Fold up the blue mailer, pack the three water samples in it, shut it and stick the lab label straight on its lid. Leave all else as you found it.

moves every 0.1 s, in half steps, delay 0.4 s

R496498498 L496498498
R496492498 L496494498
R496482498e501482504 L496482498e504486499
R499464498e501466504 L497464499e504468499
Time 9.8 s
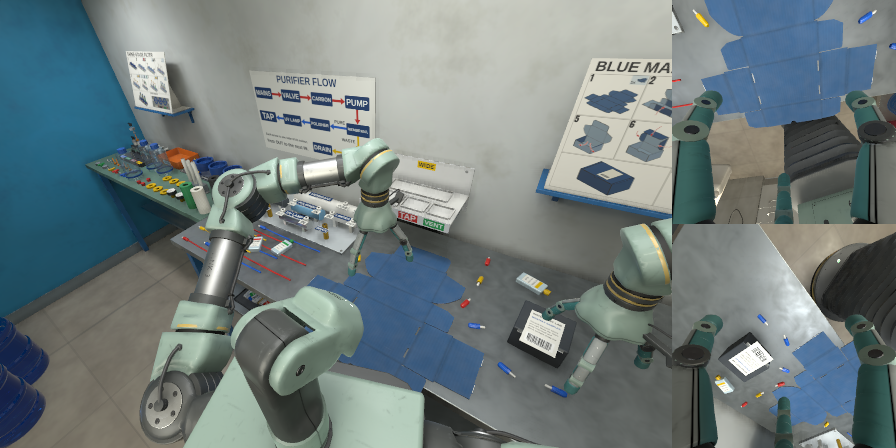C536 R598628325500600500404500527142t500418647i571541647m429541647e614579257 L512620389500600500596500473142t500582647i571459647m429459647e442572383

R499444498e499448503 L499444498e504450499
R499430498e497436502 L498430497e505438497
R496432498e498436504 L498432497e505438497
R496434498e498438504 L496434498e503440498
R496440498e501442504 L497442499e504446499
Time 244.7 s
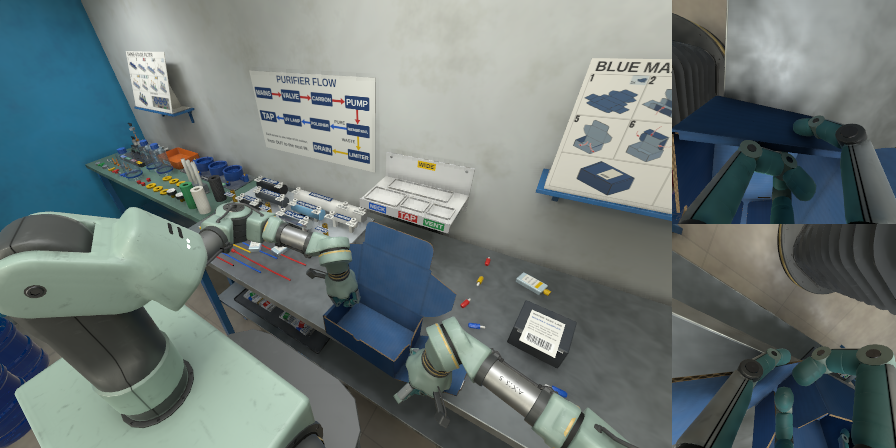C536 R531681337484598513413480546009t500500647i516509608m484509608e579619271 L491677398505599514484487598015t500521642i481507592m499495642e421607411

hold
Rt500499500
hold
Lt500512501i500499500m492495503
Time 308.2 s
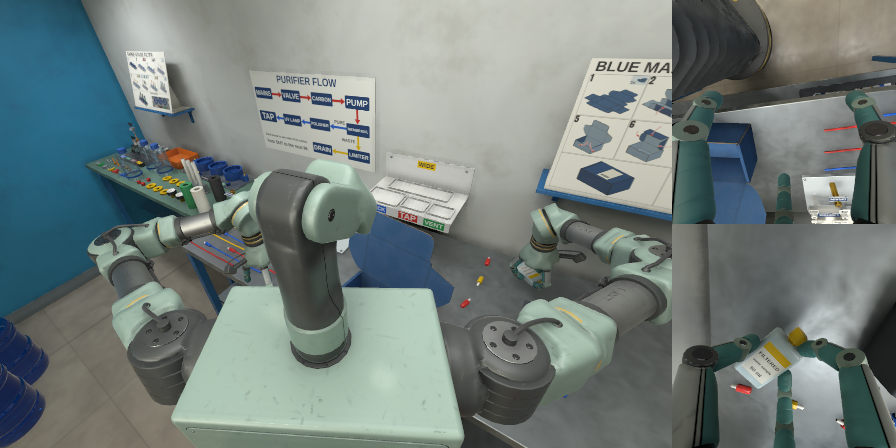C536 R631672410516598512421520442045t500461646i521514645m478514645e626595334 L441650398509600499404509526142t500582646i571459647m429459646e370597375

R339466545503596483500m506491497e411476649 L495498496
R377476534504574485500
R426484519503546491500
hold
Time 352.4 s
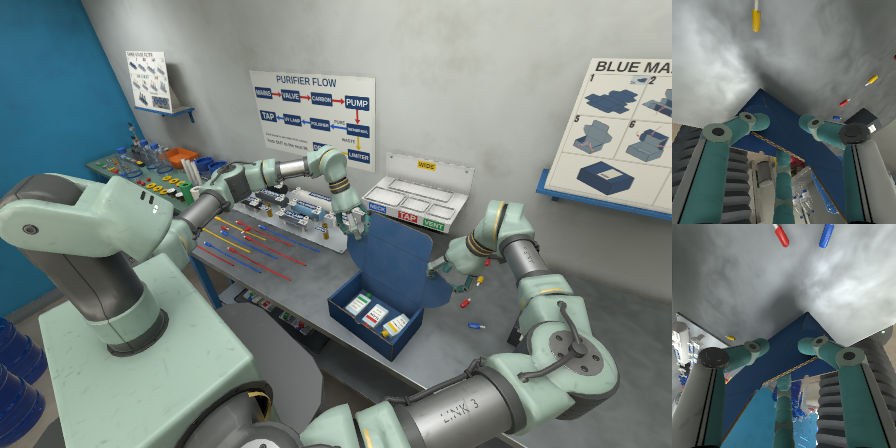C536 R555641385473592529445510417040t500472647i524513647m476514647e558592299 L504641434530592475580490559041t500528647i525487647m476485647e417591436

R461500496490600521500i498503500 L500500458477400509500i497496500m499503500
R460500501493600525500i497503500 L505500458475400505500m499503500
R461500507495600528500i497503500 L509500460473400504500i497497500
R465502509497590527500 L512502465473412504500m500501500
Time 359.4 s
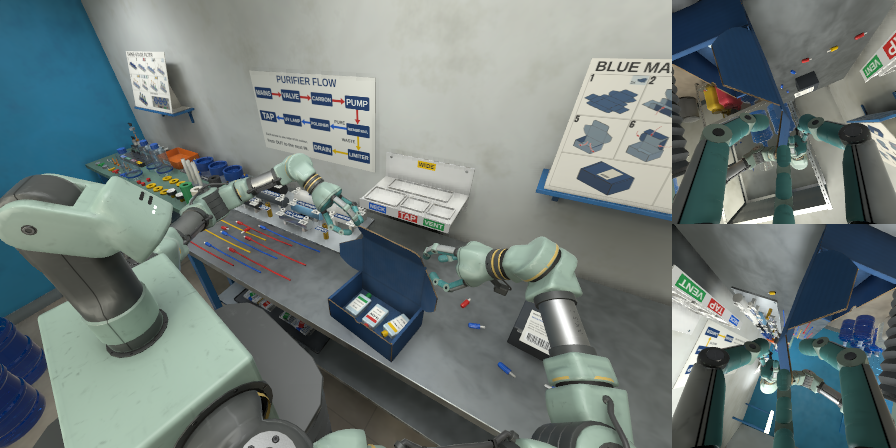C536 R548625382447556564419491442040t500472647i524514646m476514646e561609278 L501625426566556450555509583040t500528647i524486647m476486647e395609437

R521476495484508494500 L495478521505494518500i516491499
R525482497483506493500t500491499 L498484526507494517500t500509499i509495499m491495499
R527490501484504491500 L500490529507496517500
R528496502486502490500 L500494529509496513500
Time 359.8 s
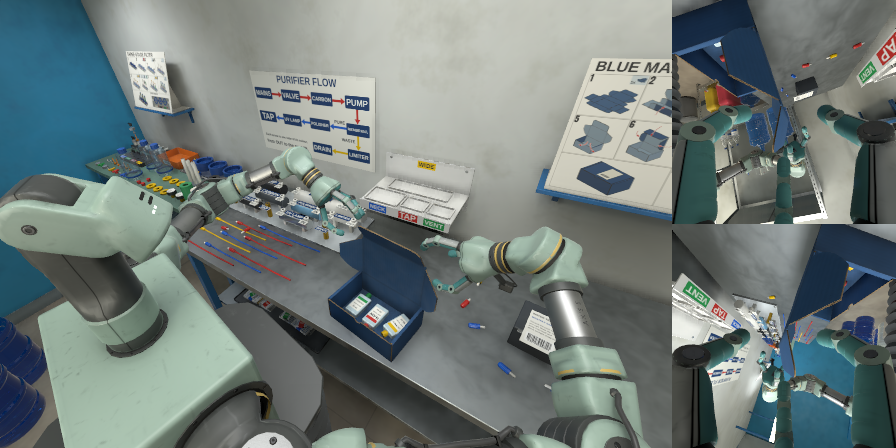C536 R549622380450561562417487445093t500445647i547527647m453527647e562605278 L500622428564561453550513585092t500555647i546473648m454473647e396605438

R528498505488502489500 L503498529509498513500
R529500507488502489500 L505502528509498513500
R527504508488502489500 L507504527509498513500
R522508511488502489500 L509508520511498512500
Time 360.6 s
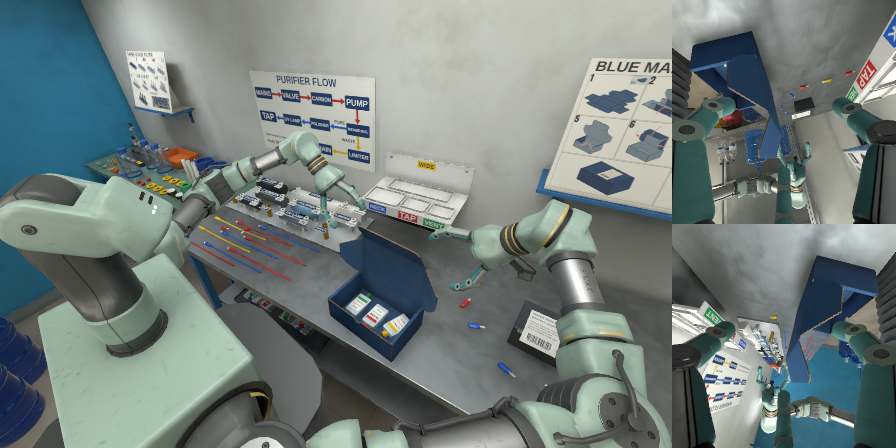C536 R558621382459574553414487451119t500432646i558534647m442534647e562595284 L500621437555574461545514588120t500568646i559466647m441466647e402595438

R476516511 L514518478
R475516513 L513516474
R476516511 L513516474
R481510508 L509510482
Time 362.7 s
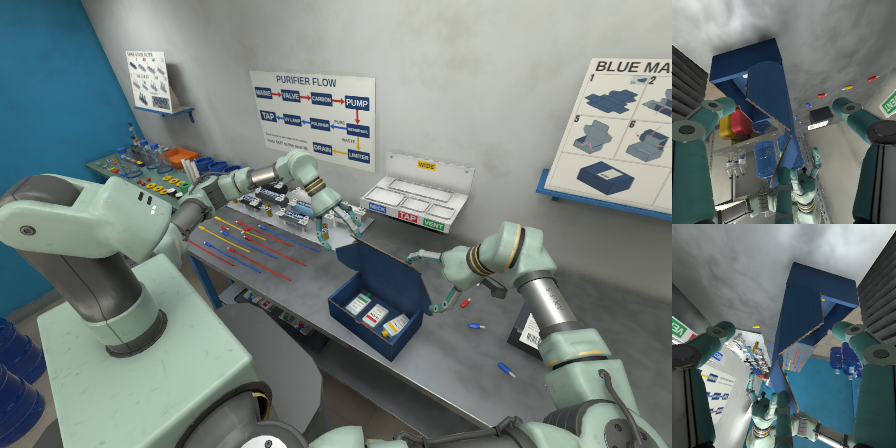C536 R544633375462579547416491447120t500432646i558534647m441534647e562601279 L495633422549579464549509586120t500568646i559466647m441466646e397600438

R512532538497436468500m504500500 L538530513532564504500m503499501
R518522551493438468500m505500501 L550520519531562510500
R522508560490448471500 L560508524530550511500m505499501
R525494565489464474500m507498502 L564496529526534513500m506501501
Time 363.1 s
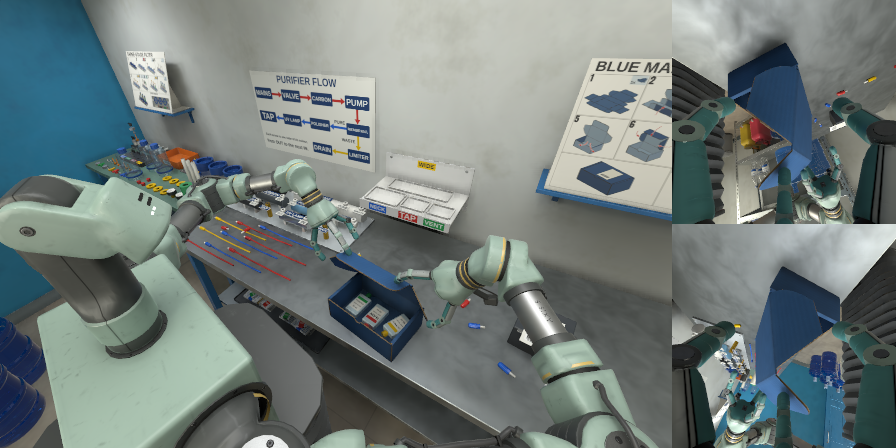C536 R539639371461582542425498434121t500432646i558534647m439534646e562603278 L491639417543582463562502578120t500568646i559466647m440466646e396602438

R530482564489488476500m508497502 L563482532521510512500m506502501
R533474558492510481500m507495502 L557474534517492510500m506504502
R526478541494516487500m507495502 L540478526512486506500m505504502
L522486514509488503500m504504501
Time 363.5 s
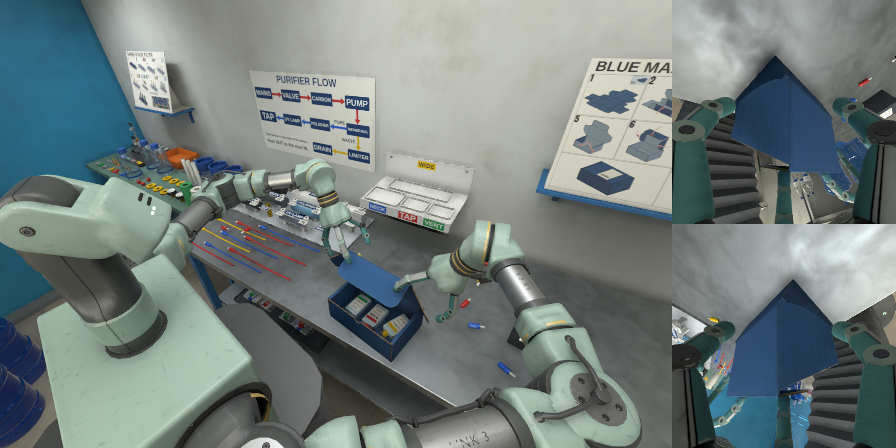C536 R541645377463589526454507412123t500432646i558534647m437537645e560598292 L497645420527590465586494550122t500568646i559466647m438464646e410597437

R504492509m504496501 Lm503504501
Rm502496501 L503496501m501503501
Rm501497500
R500498500501502497500m499497500 Lm499502500
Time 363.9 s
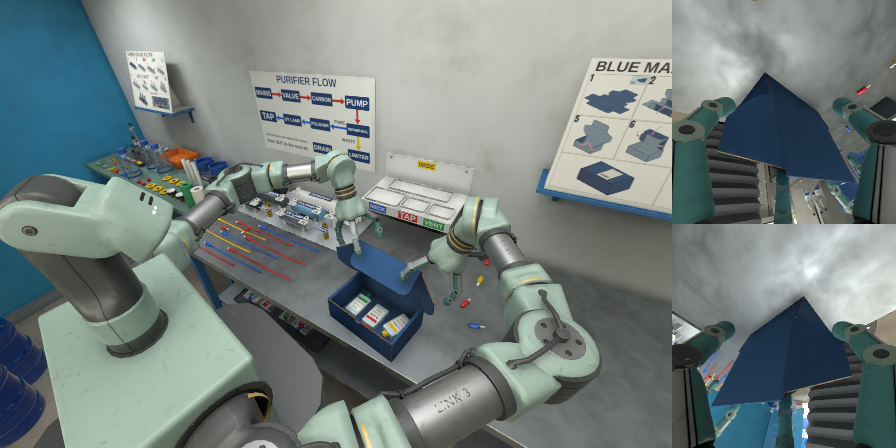C536 R546642386471594520457506410120t500432646i558534647m443535647e557592304 L506642425521594472588495547120t500568646i559466647m442464647e423591434

hold
Rm498499500 Lm499502500
Rm498499500 Lm499501500
R497498499t500505500i496498500m500499500 Lt500495500i497502500
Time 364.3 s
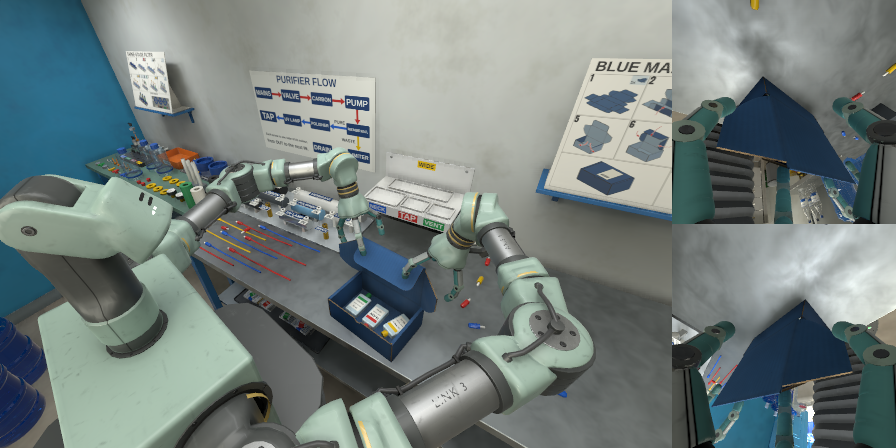C536 R547641387473594520455506411117t500432646i558534647m445533647e556591305 L507641426521594475587494549118t500568646i559466647m444466647e424590434

R493498500498504501500t500513500i490494500m500499500 L500498493499496503500t500487501i490506500m499500500
R487498499496506501500t500513500i490494500m500501500 L501498487498494504500t500488500i490506500m499499500
R483498500494508502500i490494500m500501500 L500498483496492505500t500491500i490506500
R481498501494508502500t500505500i490494500m500499500 L501498480496492505500i490506500
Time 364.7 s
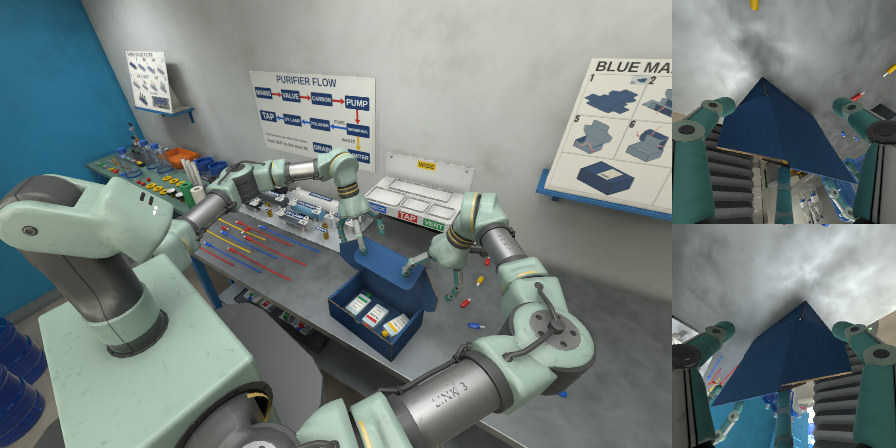C536 R547641388474594520455506411118t500432646i558534647m443533647e556591305 L507641426521595475587494550119t500568646i559466647m443467647e424590434

R480498502494508502500i491495500m500499500 L501498480497492507500t500497500i491505500m499500500
R478498500494508502500t500504500i496498500 L501496480497492507500t500496500i496502500
R478498500492508503500t500505500i497498500 L501496480497492507500t500495500i496502500
R478498500492510503500t500506500 L501496480497492507500t500494500i498501500
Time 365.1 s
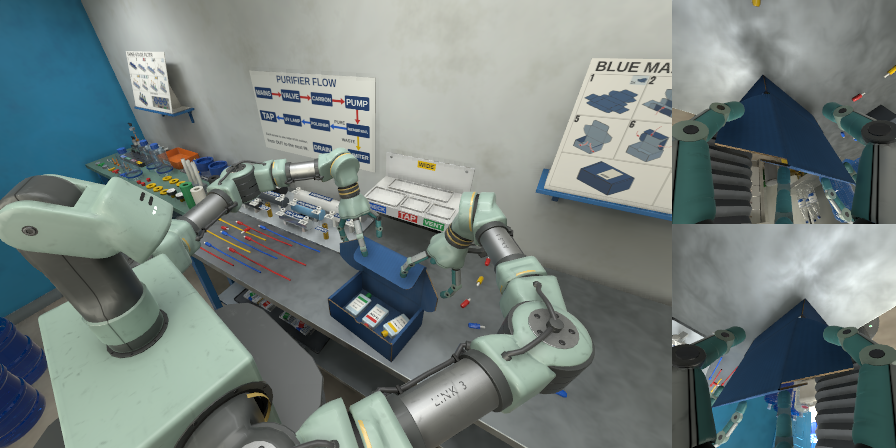C536 R546641388473595519453505412103t500445646i549528647m443534646e556590306 L507641425520595474586496552104t500556647i549472647m442466647e425590434

R480498502492510503500t500495500i497498500m503497501 L502496479497492507500t500499500i499500500
R480496502494510502500t500497500i492496499m509494501 L502496479497490507500t500504500i495502499m505503501
R480496502494508502500t500498500 L502496479497490507500t500503500i492504499m508505501
R480496502494508502500t500505500i491495499m510493501 L502496479497490507500t500496500i490506499m512507501
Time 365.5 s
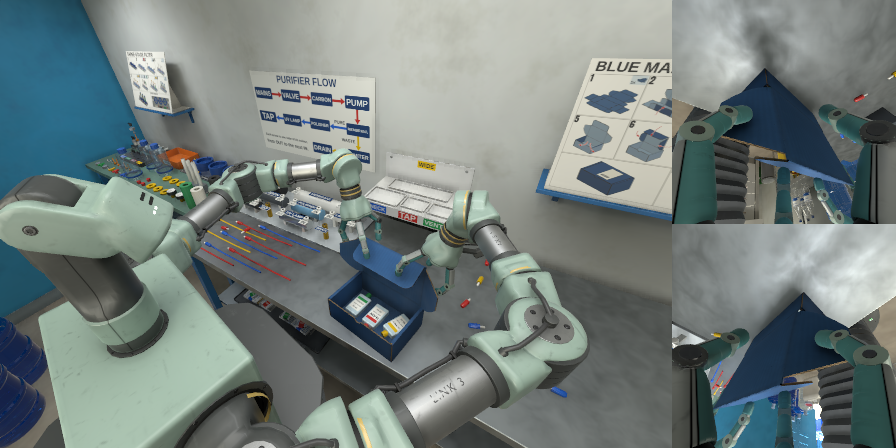C536 R543641388473595517449501414094t500449646i541524647m443534646e555590307 L508641422518595474583500555096t500551647i542476647m441465647e426590433

R480496502494508502500t500505500i492496499m507494500 L502496479496492505500t500495500i491505499m508505500
R478496503494510502500i493497499 L504496481496492505500t500495500i491504499m506504500
R478496503494510502500 L505496479495492506500t500495499i490504498m506504499
R479496505494510502500 L505494479497492507500t500495499i489504498m505504499
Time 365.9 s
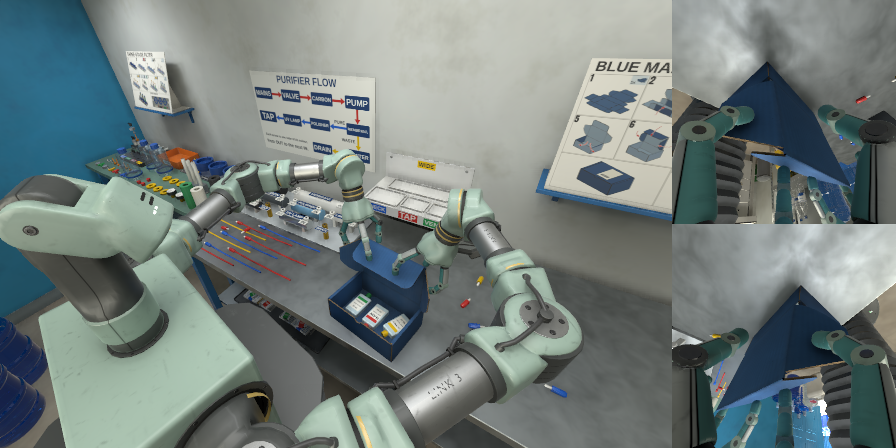C536 R541641388472595515445497416091t500447646i539521646m447533647e554590309 L508641419516595473581503559094t500551647i540477646m443466647e428590432

R479496505495506503500 L505494479496494505500t500495499m504503499
R481496504 L505494482t500502501i507493501m506505500
R483496504499498503500 L506496484498500501500i509491501m506505500
R481498501t500501500i493500499m501498501 L502498482500504500500i509490501m506505500
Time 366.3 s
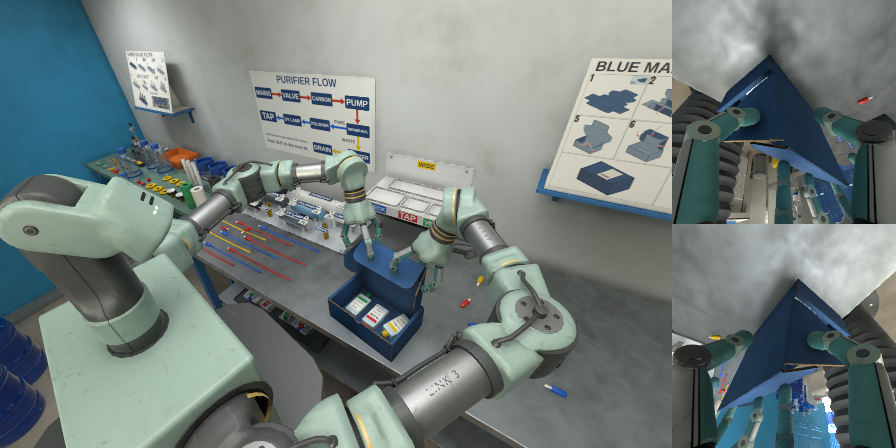C536 R538641389471595513442494419079t500452646i536518646m454528647e554590311 L509641417514595472578507562079t500547647i536481646m452472647e429589432

R470506489502492499500t500502500i491499499m503497501 L490510471502508499500i504493500m505506500
R455516473502486496500t500509499i485496497m509494499 L473522458504512499500
R446528460504482492500 L462534448509516496500i496497500
R442538455506482488500t500499500i504507500m504497499 L455542446513518494500i494499500m501505500
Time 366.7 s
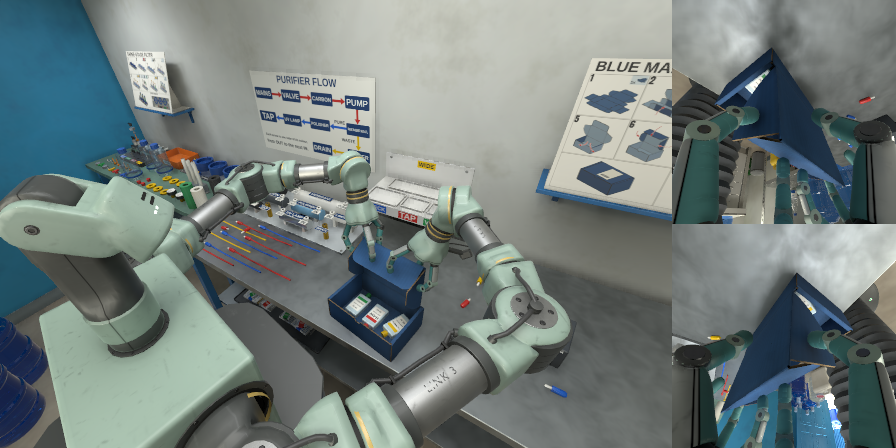C536 R535641390470595511440491421078t500452646i537517646m454527647e553590312 L510641414512595470576510564076t500545647i540480647m459474647e431589431

R447546451508482487500i506509501m502498500 L454550447514518493500i492500500m500505500
R452550455506484488500i507510501 L457554455513516494500i490502500m499505500
R469540466503488491500i503508500 L468542468509510496500i490503500
R484524480501494494500 L482526481i490504500
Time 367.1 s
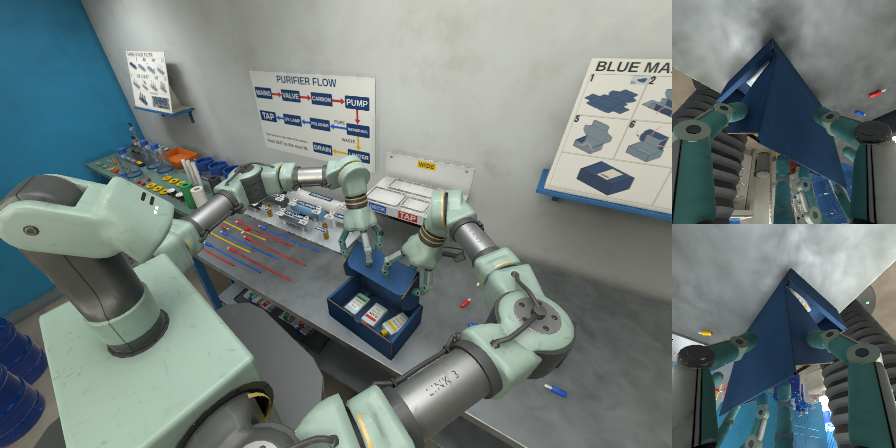C536 R531643387471595511444492417069t500459646i536515646m459524647e554591310 L507643409511595471580509560081t500546647i548473647m463476647e430590432

R493508490i498503500m499500500 Li491504499m501501500
Ri497498500m499501500 Li491504499
Rt500503500i498496500m504498500 Li491504499m501499500
Rt500507500i493493500m508495499 Li491504499
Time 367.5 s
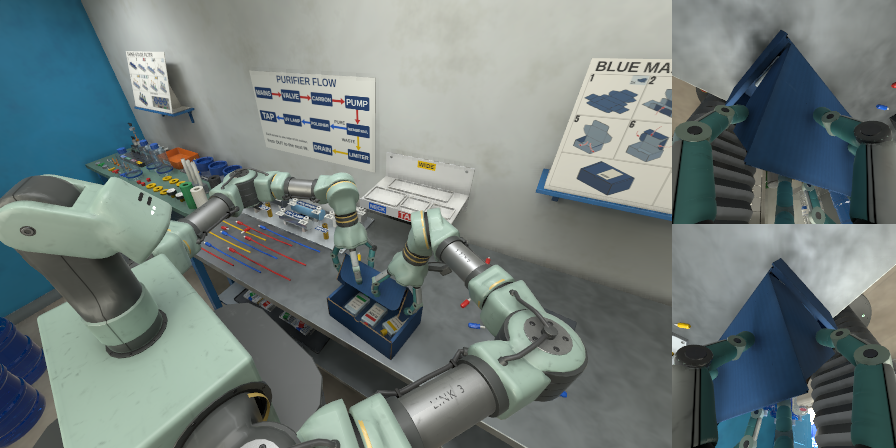C536 R524650381476597511451498413077t500454646i543524647m461522646e556595305 L501649403512596476585502553079t500546647i545473647m461479647e425594433

R499498498 Li491504499
R499494503499500503500i493496499m506496499 L503494501500498500500i491505499m501499499
R500488510t500505499i496498499m503497499 L506486505497496499500i491505500
R501482516499502506500t500503500i499500500m502497500 L508480509497494499500i491505500m501499500
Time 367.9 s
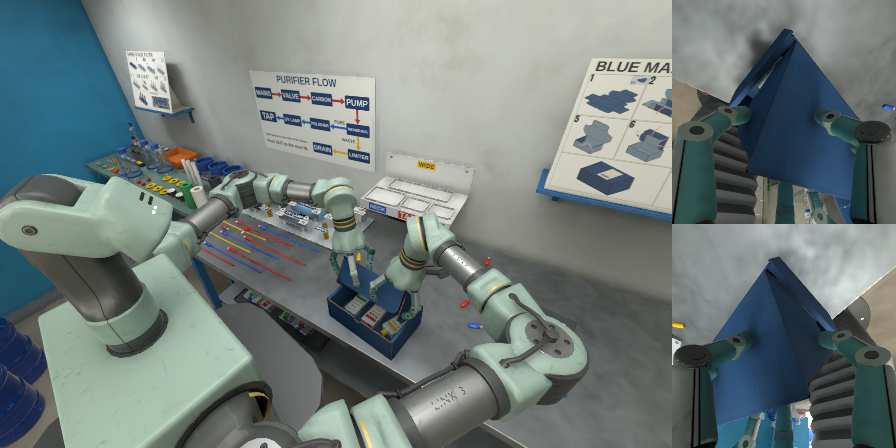C536 R523652379478597512452500412078t500453646i542527647m461522646e556596305 L499651401512597478585501552077t500546647i542475646m460480647e424595434

R500480517t500502500i501501500m500497500 L508480509496494498500i491505500m500499501
R495490511501500502500i501501500m499498500 L502492503499498498500m499499501
R490504500501498497500t500501500m498498500 L495504493502500499500i491505499
R486516490501496494500m498499500 L491516487504504499500i491505499
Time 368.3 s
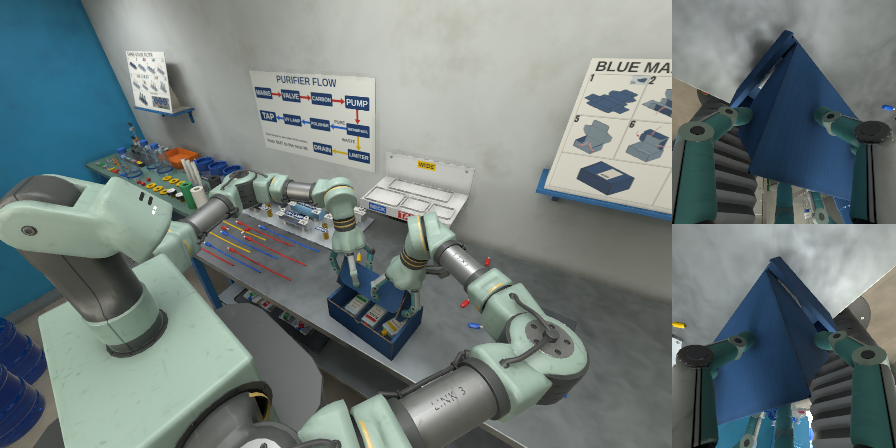C536 R523651380477597511452499412072t500455647i539524646m465521646e556596305 L500651402512597478585502553076t500546647i540476646m461478646e424595434

R485522486501494494500t500499500i499499500m498499500 L489520484506504498500i492505499
R488518489 L491516487504504499500
hold
L498504494
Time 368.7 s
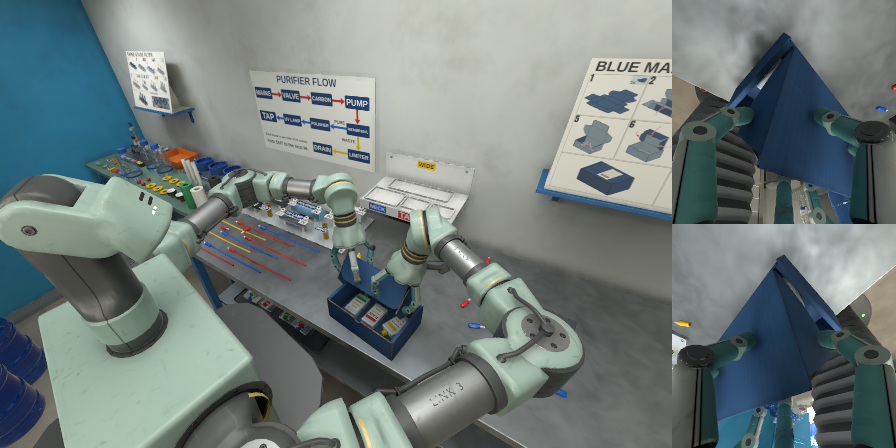C536 R523650381476596511452498412074t500456647i543526646m465521646e555595307 L500650403512597477584502554076t500546647i539477647m460477647e424594434

Rt500502500i497499500
R496502498t500504500i495499500m501498500 Li494504500
Rm501497500 Li494504499
R497502495498498497500 L499500496503504501500t500499499
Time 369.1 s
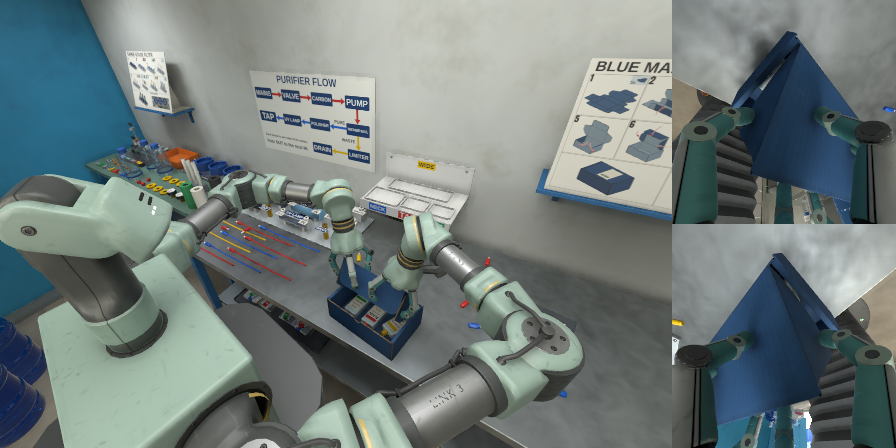C536 R522652380479597511454500411077t500454647i543526646m464522646e556596306 L498652401512597479585501553076t500547647i539477647m460477647e424595434

R497506492495486482500m500497500 L495506493518514505500
R495514486493476466500t500502500i497499500m500498500 L492512491534524511500
R490530478497478456500i499499500 L484528484543520507500t500498500i495504499
R485546471507490457500m501499500 L478544479545508495500i497504500
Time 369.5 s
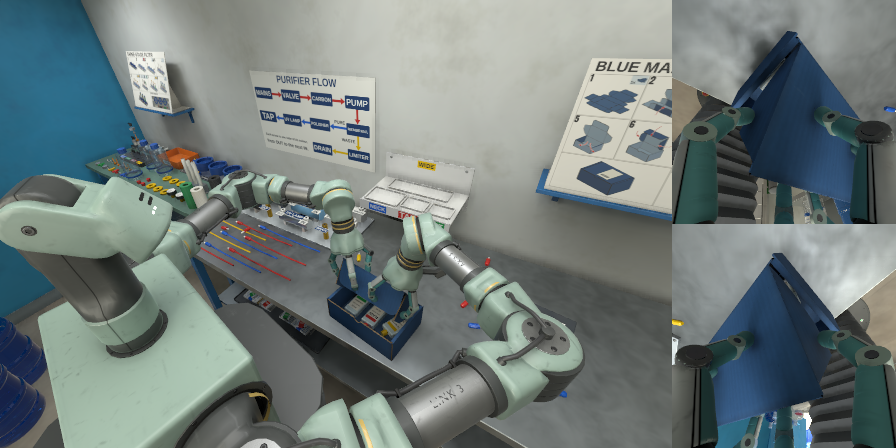C536 R522652380479597511454500411076t500454647i543526646m463522646e556596306 L498652401512597479585501553076t500547647i539477647m460477647e424595434

R480560468522500458500m502499500 L472558473544500479500i498503500
R477564467534502465500i499498500m504498500 L472560473539498468500
R482550474529502475500t500503500i499497500m505497499 L478546479525498473500t500498501i499501500
Rt500504500i498497500m505496499 L488526486
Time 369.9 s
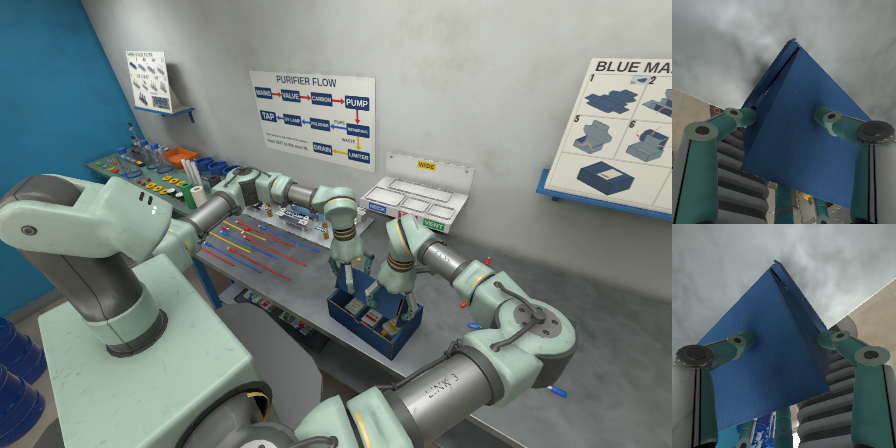C536 R521655378494599509463506407077t500454647i541526647m461522647e555593309 L497655400508600495589496544074t500546646i537478646m460477647e428592432

Li500499499m501501499
Rm503496500 L497504495502500499500t500497500i501499499
Rm502496500 Lt500496500i501498500m501502499
Rt500504500i501501500m501497500 Li501498500
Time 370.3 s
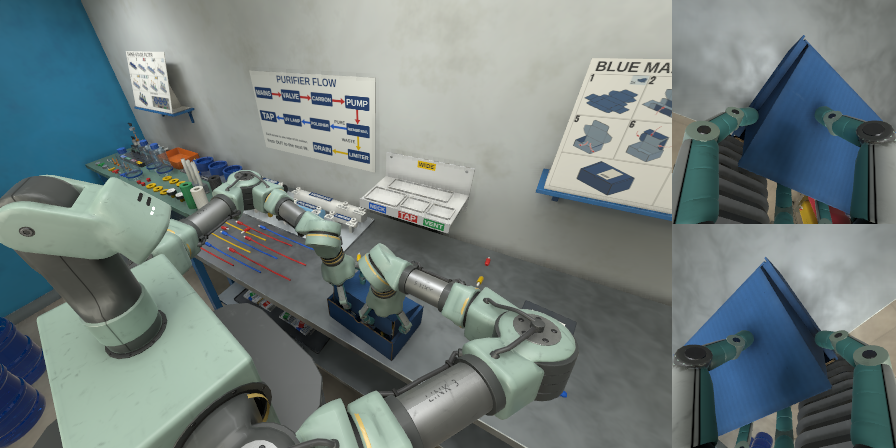C536 R519663374512597523466526410077t500453647i541524647m462523647e555596307 L494663398521597514587475542075t500547647i537480647m459476647e427595433

Ri502501500 Li502498501m501502500
Rt500503500i501501500m501498500 Lt500500499i505497500m497500500
R499498496494496499500t500501500i500499500m500499500 L496498498500506507500t500505499i508495500m493497500
R500496493487492499500t500499500i499500500m499500500 L493496497501510512500t500506500i507496500m492496500
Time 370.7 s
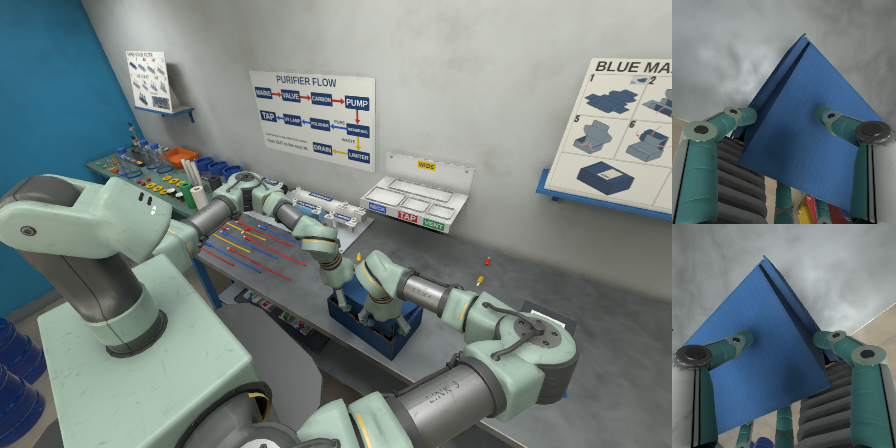C536 R519664374513596525466528410076t500452647i539523647m462523647e555597306 L493664397523596515586472542076t500547647i538479646m460476646e427596433

R499496491482492502500t500498500i501501500m498501500 L493494497497510517500t500506500i505497500
R498496489481494508500t500498500i503502500m498501500 L492494496491506518500t500505500m498498500
R498500489480496514500t500497500i504502500m498500500 L492498496485502517500
R496502491480498516500t500496500i506503500m495502499 L491500494483500517500m501500500
R494506492478500518500t500497500m495502499 L491504494481500518500
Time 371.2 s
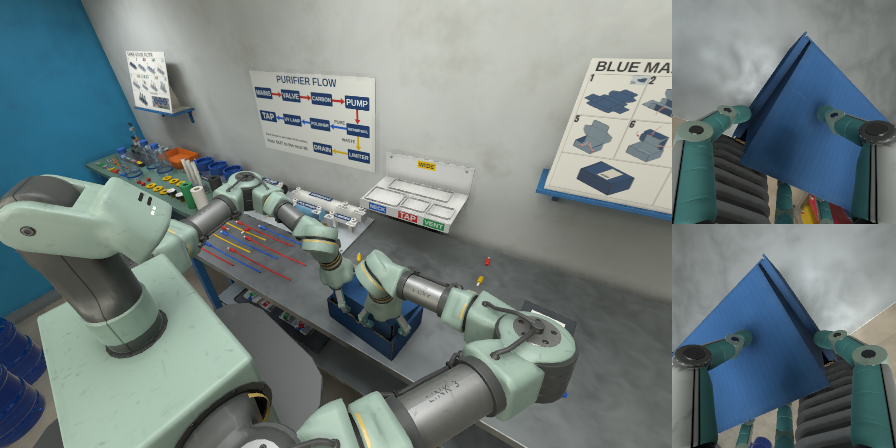C536 R518664373513596524467527409079t500450647i540523647m460524647e555597307 L493664397521597515588474540087t500551646i544474646m455474646e427596433

R494506492479500519500t500498500m497501500 L491504494481502518500t500499500
R495510493479500519500m499500500 L494508495481502518500
R497510495481500518500 L495510496481502518500t500497501
R498512497481500518500 L498512497481500518500t500496501
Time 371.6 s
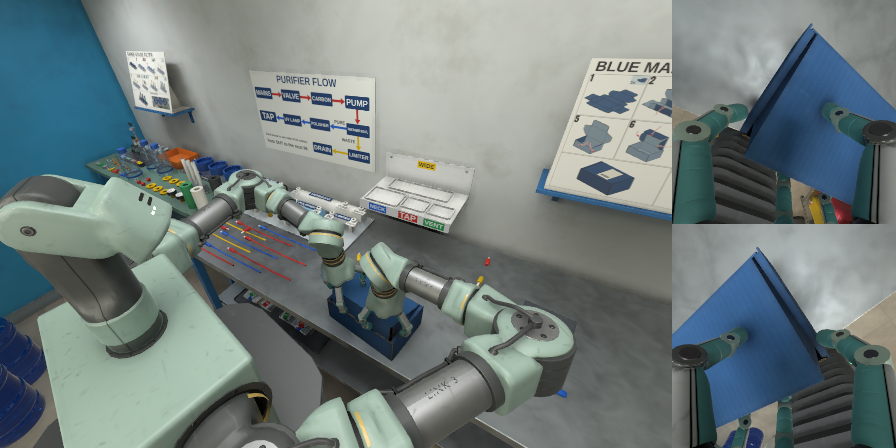C536 R518664372508599514469516406088t500445647i544525647m457526647e555595308 L492664396513599509591485539094t500556646i546473647m453473646e428595432

R497512499481498518500t500501500 L499510498481500518500
Rt500502500 L499508498t500496500
Lt500496500
R496504498495500503500t500502500
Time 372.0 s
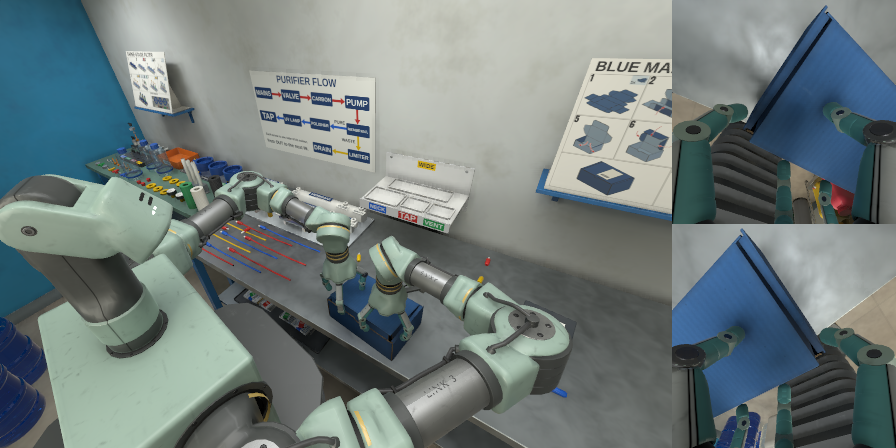C536 R518665371498600504468503405094t500443646i546527647m453527647e554596309 L490665396503600499592498539094t500557646i546473646m453473646e429596432

Rt500503501
hold
Lt500496500
R497498495t500506500i496498500m503498500 L494498499t500494500i496502500m504502500
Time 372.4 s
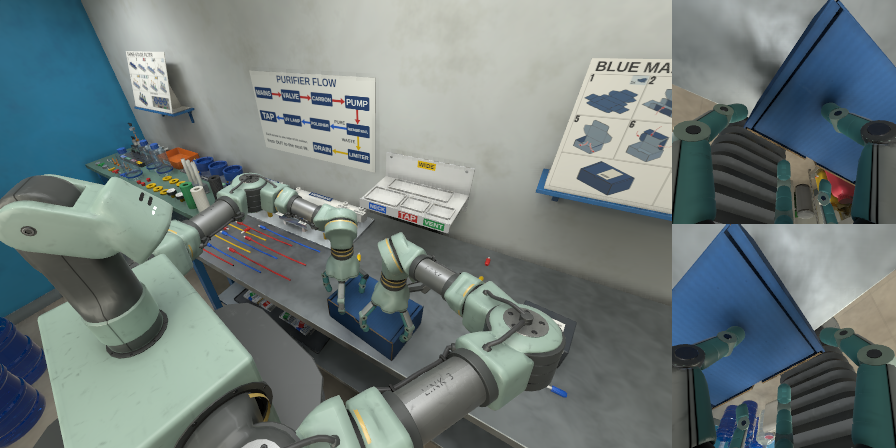C536 R518666371491600497468494405094t500443646i546527647m453527647e554597311 L491666396497600491592507539093t500555647i546473646m453473646e430597431

R503456491t500513500i490494500m510494500 L489460502498500504500t500487500i490506500m511506500
R515410487497500499500i490494500m510494500 L482416512i490506500m511506500
R547380487504504495500t500512500i490494500m510494500 L476386539499494498500t500488500i490506500m510506500
R577382485509508492500t500512500i490494500m510494500 L468388566499488496500t500488500i490506500m510506500
R612412486513514486500t500512500i489494500m510494500 L460420598498480494500t500489500i490506500m510506500
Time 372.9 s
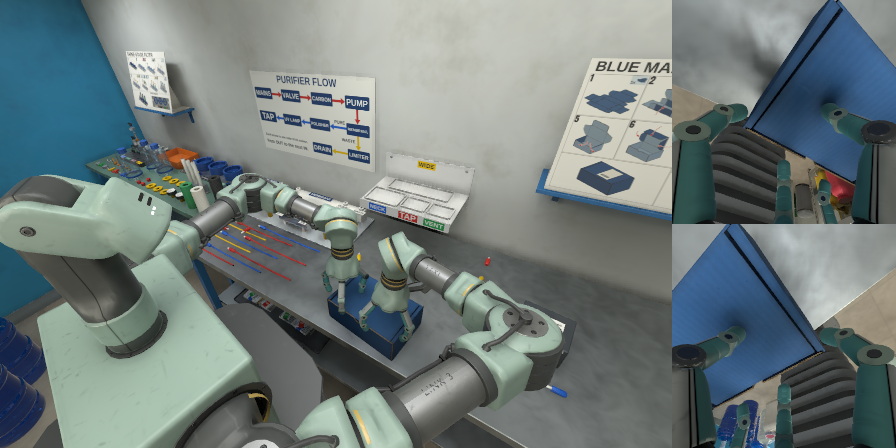C536 R517666371491600497468494405093t500443647i546527647m454527647e554597311 L491666396497600491592507539092t500554647i546473647m454473646e430597431

R637442491517518483500t500512500i490494500m511494500 L456456623497474492500t500497499i495503499m505503499
R655464495521520481500t500503499i496498499m504497499 L453482639497470492500t500497500i498501500m502501500
R660476496522522480500t500507498i491495497m509495497 L453494647498470489500t500498500i498501500m502501500
R663478497524522479500t500501500i498499500m502499500 L451498648498470489500t500492498i493504498m507504498
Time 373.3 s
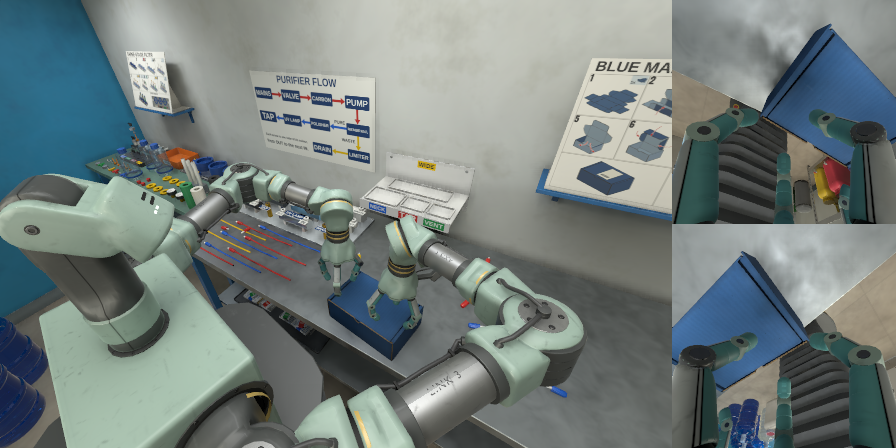C536 R521654370492600497467494406068t500458647i536521647m464521647e555587306 L488655399496599490591508541066t500540647i536479647m464479646e425588433

R662480495525522480500t500506499i494497498m506497498 L451498648498468489500t500499500i499501500m501501500
R662480495525522480500t500500501i501501501m499501501 L450500646496468491500t500496499i494504499m506504499
R664480494526522482500t500502500i497498500m503498500 L450500646496468491500t500503501i502499501m498499501
R664482494526522482500t500498501i503501502m498501502 L451500648496468491500
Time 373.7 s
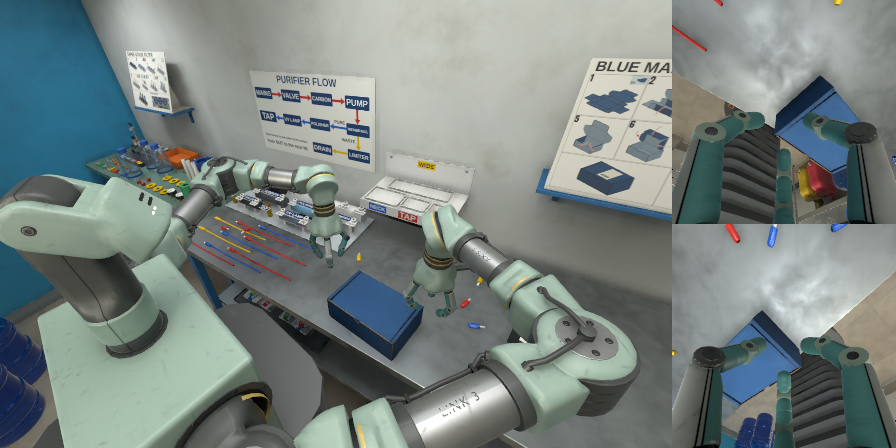C536 R546645369501600508458508410044t500469646i525515646m474515646e559582295 L481648420502599488584504554050t500532646i529483646m471483646e410586437

R656482494526520482500t500499501i502501501 L454500641496470491500
R613486495520514486500 L464500603498478494500
R564490495 L476498558
Rm499500500 L489498522
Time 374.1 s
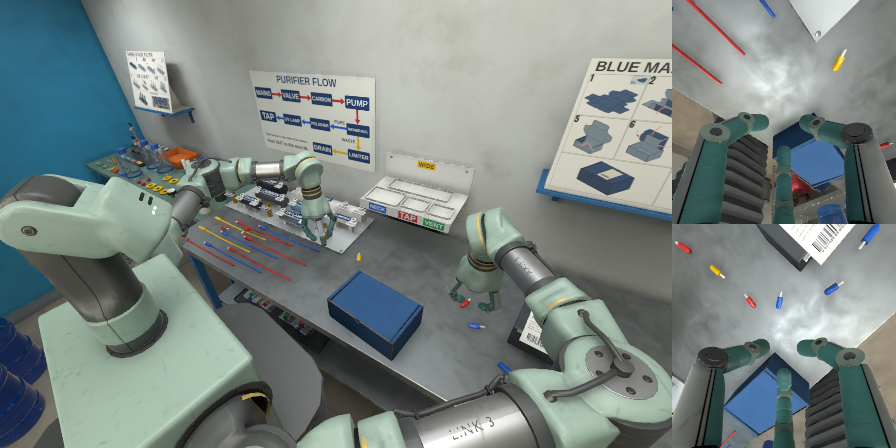C536 R571642369513597520449524418037t500473646i522513645m477513646e561583287 L474648443510599487574502567040t500528646i524486646m476486645e398588438

hold
R501496497
hold
B499499500
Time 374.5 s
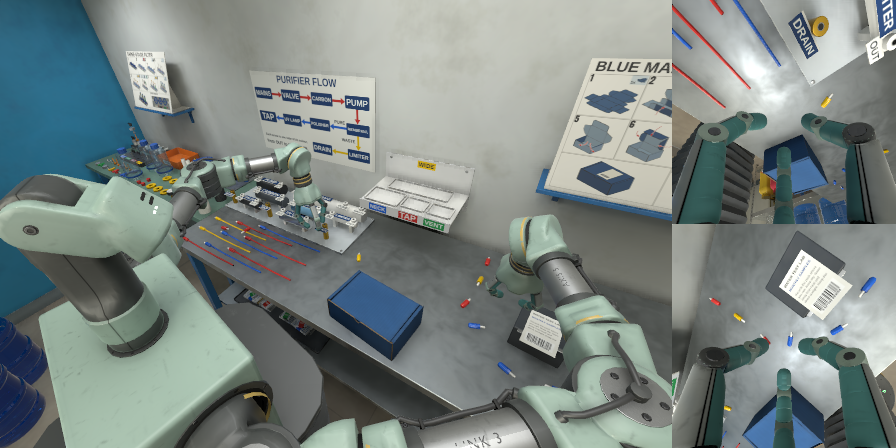C536 R591640369522593529444536425040t500472647i524514647m476514647e562586283 L469648462515598486564501576046t500531646i527485646m473485646e395589439

B492495497
L499496496 B479487493
B466480489
L496484481502500499500 B458475487
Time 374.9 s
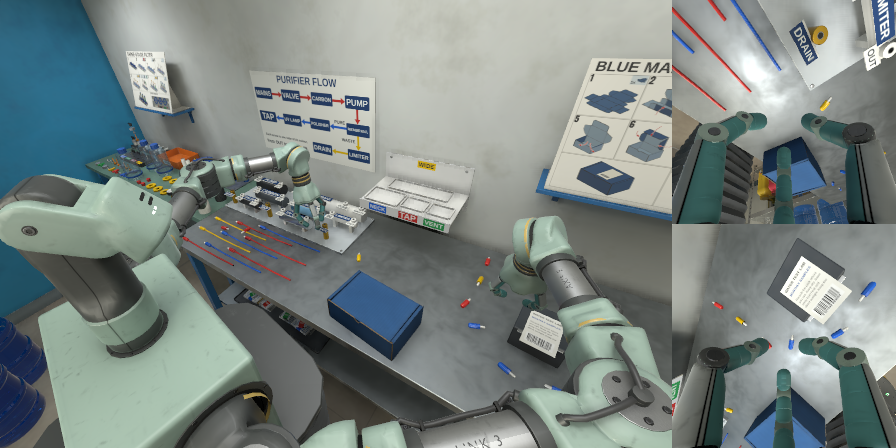C536 R593640369523593530444537426040t500472647i524514647m476514647e562586282 L468648463516598487564500577046t500531646i527485646m473485646e395589439

B457474486
L498496494 B463476488
B474484492
B489493497
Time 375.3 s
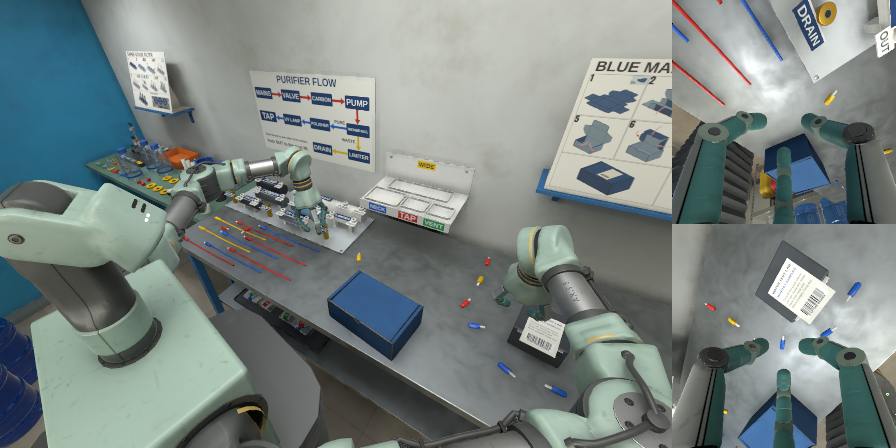C536 R592641363523593529443537426040t500472647i524514647m476514647e560586270 L469650458515598486565501576046t500531646i527485646m473485646e395588430

hold
hold
hold
hold
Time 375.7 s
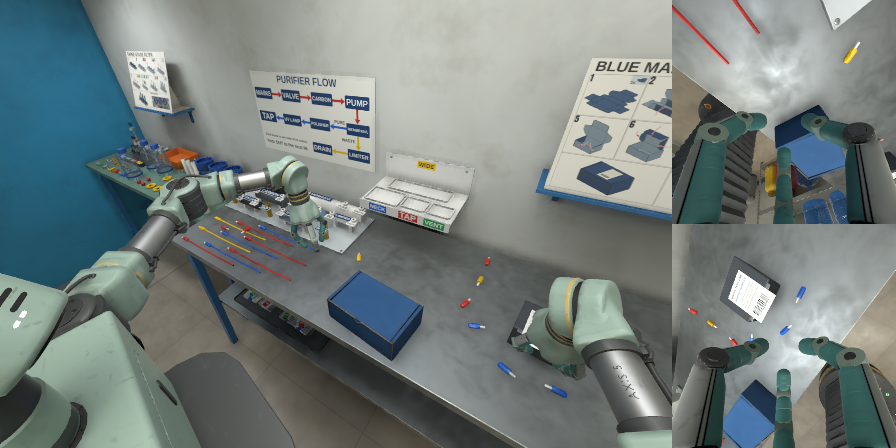C536 R589638332525592530441538429040t500472647i524514647m476514647e554586249 L469646432515598487568499574046t500531646i527485646m473485646e396589413

hold
hold
hold
hold
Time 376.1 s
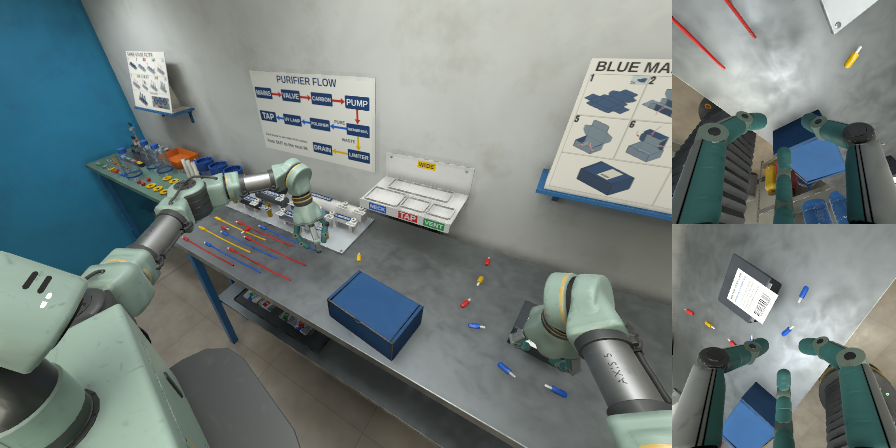C536 R590641336524593528440537429040t500472647i524514647m476514647e554586249 L470650435515598485568501574046t500531646i527485646m473485646e396589413

hold
hold
hold
hold
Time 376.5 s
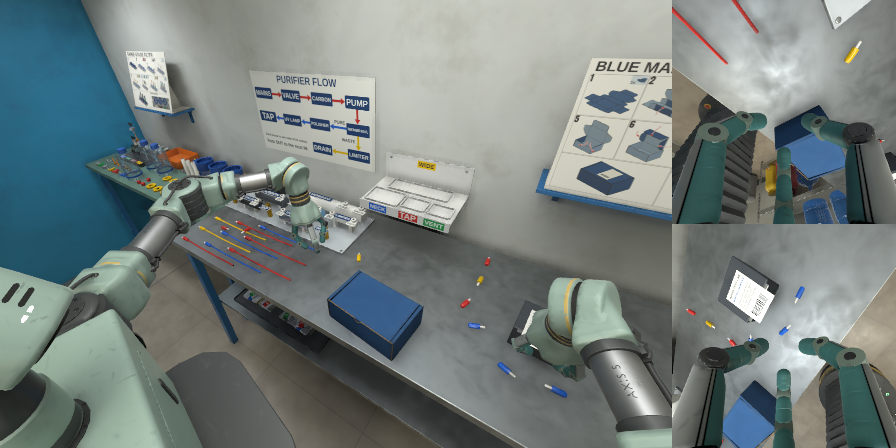C536 R589639332524593529440538429040t500472647i524514647m476514647e554586248 L470648432515598486568500573046t500531646i527485646m473485646e395589413

hold
hold
R497500502500498500500
R492502506503494501500
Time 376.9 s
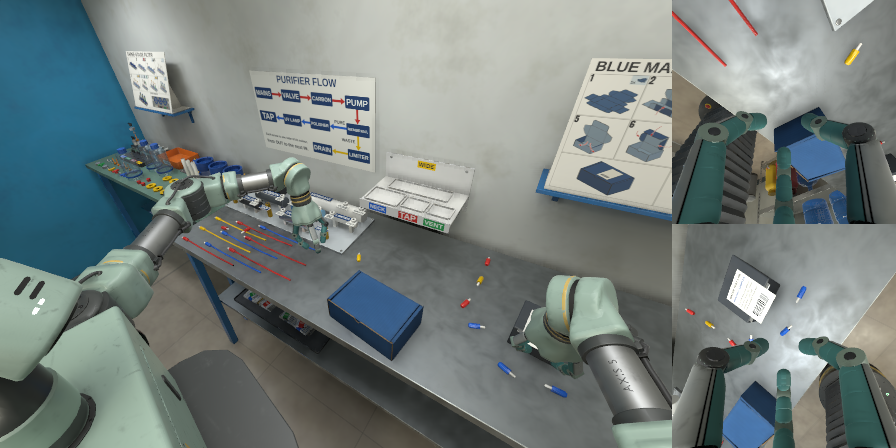C536 R589640334524593528440537429040t500472647i524514647m476514647e554586248 L470649433515598486568500574046t500531646i527485646m473485646e395589413

R482504512505488504500
R473506521509480506500
R464508529513474508500e500514507
R454512539520466511500e501518504
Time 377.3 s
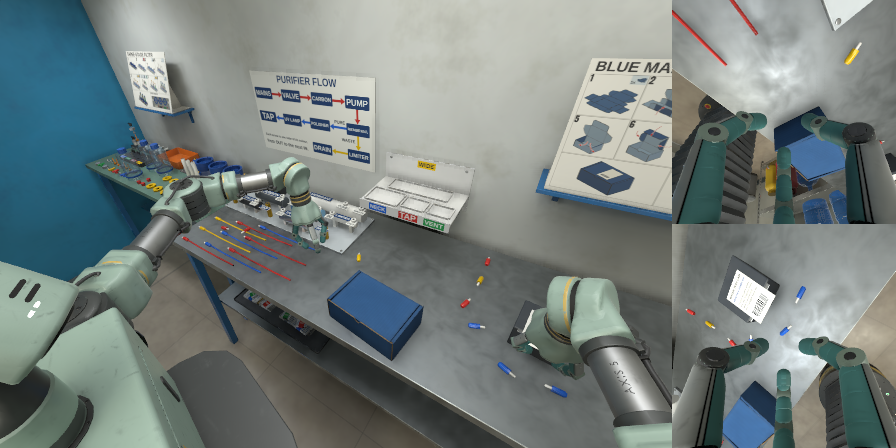C536 R589640333524593529440537429040t500472647i524514647m476514647e554586248 L470648433515598486568500574046t500531646i527485646m473485646e395589413

R445510547527460511500e501524502
R437508556532456512500e502530499
R430502560538454510500e501534497
R425492564546454510500e501536497
